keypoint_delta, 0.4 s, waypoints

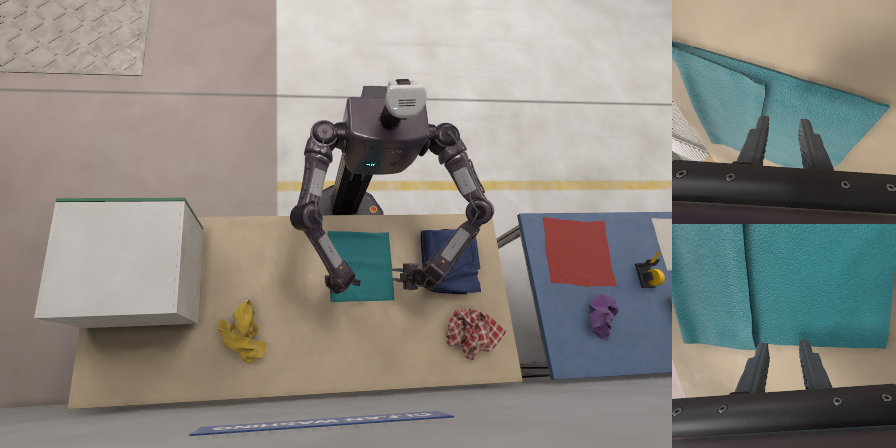R 185 1787 385, 8 94 34, 4 34 -94, 31. L 457 1784 397, -46 85 26, 4 31 -95, 31. Base. Camera 2686, 10 94 33, 99 -10 0

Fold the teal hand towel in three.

R500493475502517471502504458 L469487468547518473547529486 B500500500
